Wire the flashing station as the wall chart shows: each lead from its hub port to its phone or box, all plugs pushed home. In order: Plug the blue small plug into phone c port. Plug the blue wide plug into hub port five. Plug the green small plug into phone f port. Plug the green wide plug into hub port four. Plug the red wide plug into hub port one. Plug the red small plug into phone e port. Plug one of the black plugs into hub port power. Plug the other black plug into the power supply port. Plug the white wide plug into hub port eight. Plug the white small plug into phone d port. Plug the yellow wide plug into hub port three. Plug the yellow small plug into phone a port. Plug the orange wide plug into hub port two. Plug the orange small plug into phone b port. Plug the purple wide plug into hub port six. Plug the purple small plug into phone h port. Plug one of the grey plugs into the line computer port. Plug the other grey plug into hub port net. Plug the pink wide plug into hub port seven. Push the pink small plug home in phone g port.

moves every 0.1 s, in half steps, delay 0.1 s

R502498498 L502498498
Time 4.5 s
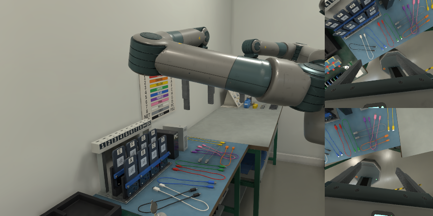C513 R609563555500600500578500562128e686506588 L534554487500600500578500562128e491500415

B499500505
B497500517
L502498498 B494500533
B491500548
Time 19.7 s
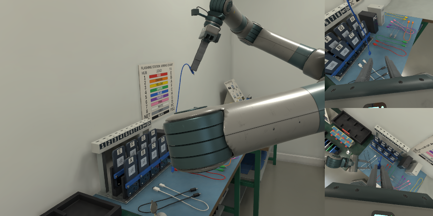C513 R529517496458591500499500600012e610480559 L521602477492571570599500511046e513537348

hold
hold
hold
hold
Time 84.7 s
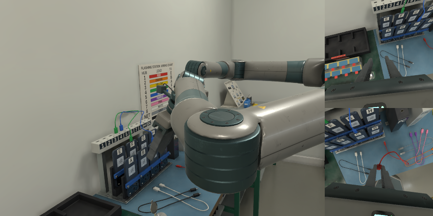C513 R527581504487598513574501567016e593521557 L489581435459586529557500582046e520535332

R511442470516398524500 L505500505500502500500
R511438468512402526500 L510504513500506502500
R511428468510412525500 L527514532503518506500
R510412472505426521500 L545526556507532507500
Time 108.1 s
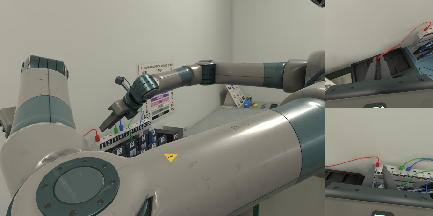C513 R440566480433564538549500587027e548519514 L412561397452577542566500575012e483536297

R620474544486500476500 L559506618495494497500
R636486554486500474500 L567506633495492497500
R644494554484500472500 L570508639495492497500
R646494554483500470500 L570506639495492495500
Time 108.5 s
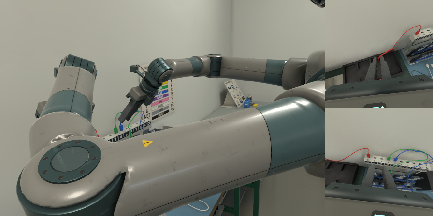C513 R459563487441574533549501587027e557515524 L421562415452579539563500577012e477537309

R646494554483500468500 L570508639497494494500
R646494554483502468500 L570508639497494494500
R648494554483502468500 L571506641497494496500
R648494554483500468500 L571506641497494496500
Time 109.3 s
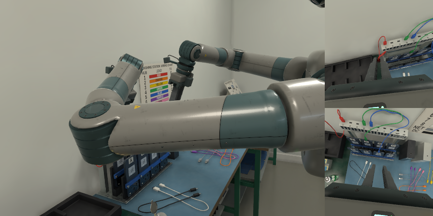C513 R512561507473595515549500587027e595511550 L445566467454584531556500583012e471535366

R630492544485500472500 L551526603497496496500
R602494533488500478500 L531542570
R572494521491500483500 L515558542
R540496510 L501568518
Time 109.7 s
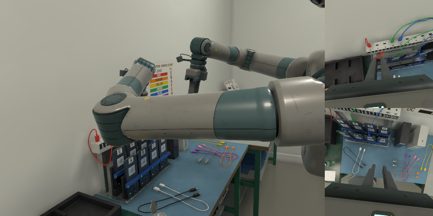C513 R529560514484598508549501587027e607511554 L452571482455585528554501584012e475535379

L495568507502500500500e507544507
L494554501e507542503
L496538501e505528503
Le503514504
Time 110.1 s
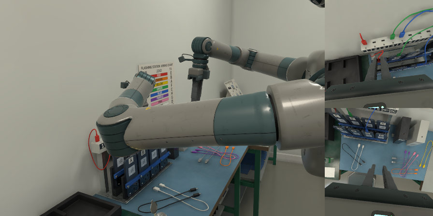C513 R532560515487599507549500587027e611512555 L451583484455585529554500584012e476543381

L502508498
hold
hold
R501498496
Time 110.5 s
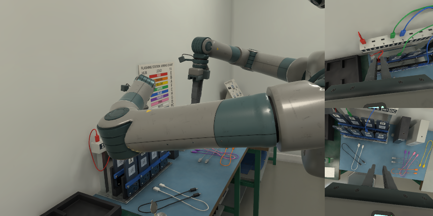C513 R533560515488599507549500587027e611512555 L451585484455585529554500584012e476543381

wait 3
R499498494 L499496494
hold
R499498494
L499498496
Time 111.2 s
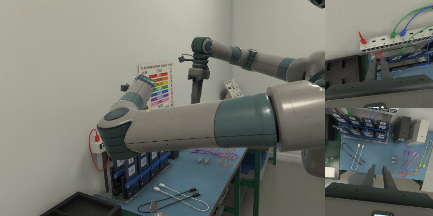C513 R533560515488599507549500587027e610512555 L451585484455585529554500584012e476543381

R501498496
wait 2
L498504498500488500500
L494510501498478500500
L491514505498478500500
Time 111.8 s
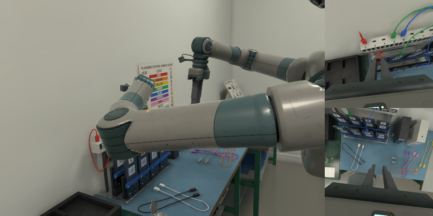C513 R533560514488599507549500587027e610512555 L450585484455585527551500586012e477543382

L491514505
L490512504
L492510501
L492506501
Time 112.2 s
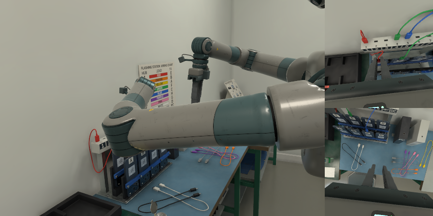C513 R533560515488599507549500587027e610512555 L448588485452585523544501590012e478544385

L494504501
L498506500
L500508498
L502512498
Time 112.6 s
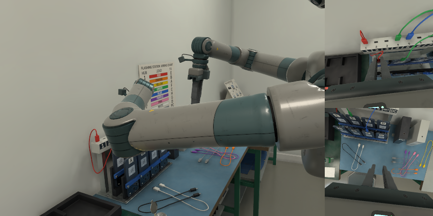C513 R533560515488599507549500587027e610512555 L447589485452585523544501590012e478544386

L501514496502500502500
L503518495503500504500
L503520495505500505500
L503522495
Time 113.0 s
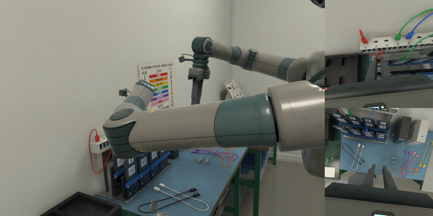C513 R533560514487599507549500587027e610512555 L447589485451584524544500590012e478545385

L503524495502500502500
L503526495
hold
hold
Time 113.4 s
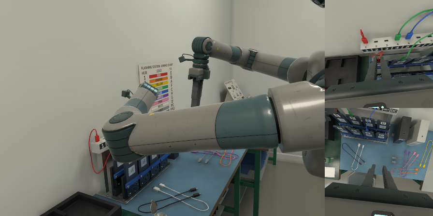C513 R533560514487599507549500587027e610512555 L448589485447580527544500590012e477547383

L501514496
L501504496
L500500498
L498500498
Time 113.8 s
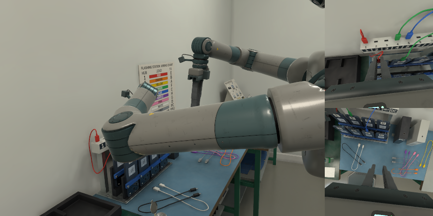C513 R532560515488599507549500587027e610512555 L448590485448581526544500590012e477546383

hold
hold
hold
hold
L502510498505500507500
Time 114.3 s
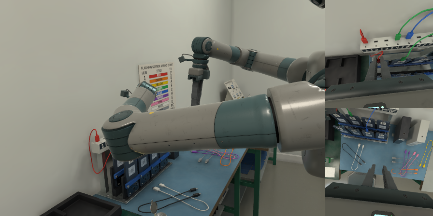C513 R533560515488599507549500587027e610512555 L448590485449582525544500590012e477546384

L505518495508500515500
L505520495511500519500e501534482
L505520495509500517500e503536483
L505524495505500507500e505530493
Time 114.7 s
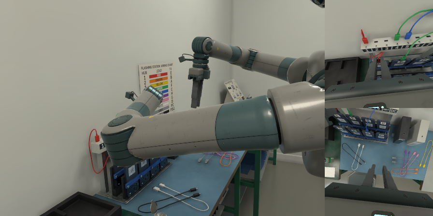C513 R533560514487599507549500587027e610512555 L448590485440574530545500589012e477549381

L503528495e504520497
L503528495499500496500
hold
hold
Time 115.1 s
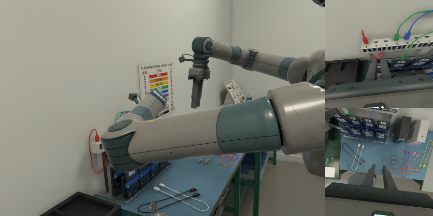C513 R533560514487599507549500587027e610512555 L448590485437571532545499589012e477551380

L501524496492498487500
L499522496489498479500
L500520498486500476500
L500520498486500476500
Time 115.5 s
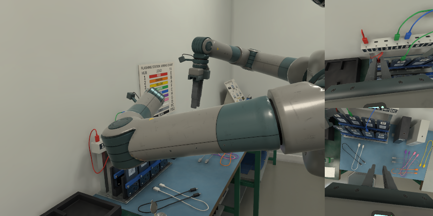C513 R533560515487599507549500587027e610512555 L448590485443577529545500589012e477548382

L500520498486500476500
L500518498486500478500
L500514498486500478500
L500516498489500479500
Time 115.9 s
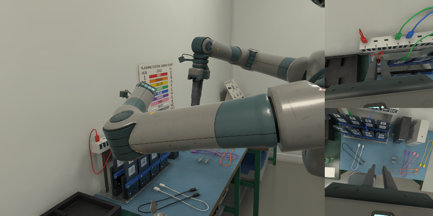C513 R533560514488599507549500587027e610512555 L447590485452584524545500589012e478546385

L500518498491500483500
L502520498
L501522496
hold
